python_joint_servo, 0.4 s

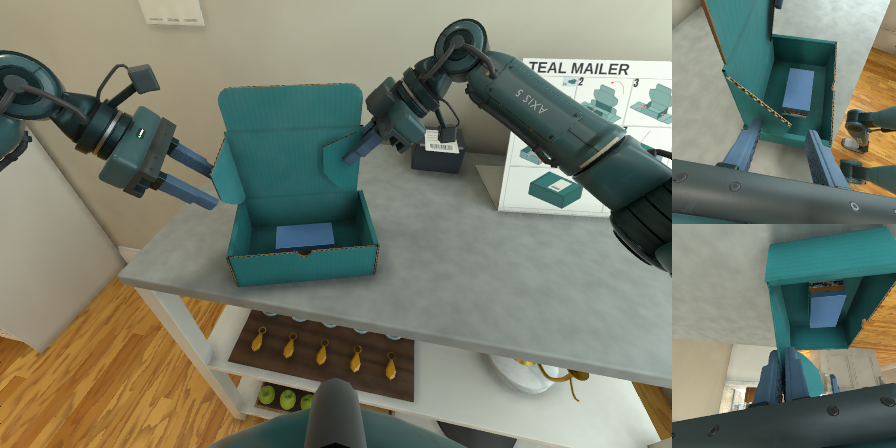R joints 81 26 -60 76 -78 79 -54, 556 -25 164, 5 68 -74, -98 -12 -18, 6. L joints 63 58 -43 106 -77 78 -43, 475 187 155, 21 -65 -73, -98 -12 -17, 50. Torso joints 331. Base. Head 0 42. Camera 113 0 406, 74 0 -67, 0 -100 0
right.servo_j([1.405, 0.454, -1.055, 1.328, -1.368, 1.371, -0.934])
right.gripper.move(0.006)
left.servo_j([1.099, 1.009, -0.757, 1.852, -1.337, 1.367, -0.751])
left.gripper.move(0.050)
torso.move(0.331)
base.move(0.000, 0.000, 0.000)
head.move(-0.002, 0.733)

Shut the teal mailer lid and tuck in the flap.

right.servo_j([1.322, 0.609, -1.060, 1.672, -1.551, 1.143, -0.880])
right.gripper.move(0.000)
left.servo_j([1.022, 1.048, -0.763, 2.003, -1.412, 1.247, -0.713])
head.move(-0.004, 0.732)
